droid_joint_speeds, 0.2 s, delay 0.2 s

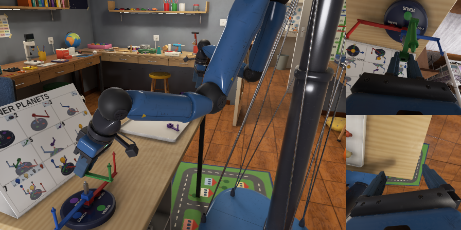R joints 12 4 111 0 -106 133, 476 -298 139, 16 -3 -99, 56 -82 12, 94. L joints 68 22 84 25 -89 -55, 370 685 146, 48 9 -87, -17 98 0, 23. Torso joints 688. Base. Camera -106 1075 535, 44 -81 -38, -88 -48 2

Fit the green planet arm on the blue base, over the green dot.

[-0.01, 0.00, 0.01, -0.01, -0.01, 0.01, 0.00, 0.00, 0.02, -0.05, 0.00, 0.02, -0.01, 0.85, 0.000, 0.000, 0.000, 0.00]
